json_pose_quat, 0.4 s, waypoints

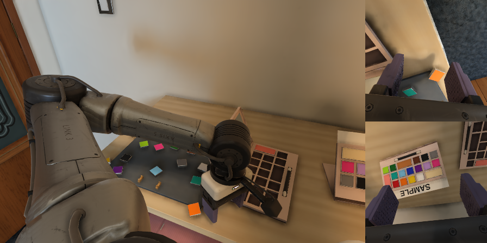R 515 -51 1088, 0 0 -100, 0 100 0, 94. L 340 242 855, 1 0 -100, -82 57 0, 63. Base. Camera 11 182 1290, 76 36 -54, 41 -91 -3
{"right": {"position": [0.515, -0.051, 1.088], "rotation": [0.000, 0.000, 1.000, 0.000], "gripper": 0.094}, "left": {"position": [0.340, 0.242, 0.855], "rotation": [0.003, -0.462, 0.887, 0.000], "gripper": 0.063}, "base": [0.000, 0.000, 0.000]}

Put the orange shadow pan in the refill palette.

{"left": {"position": [0.338, 0.285, 0.852], "rotation": [0.042, -0.727, 0.684, -0.040]}}
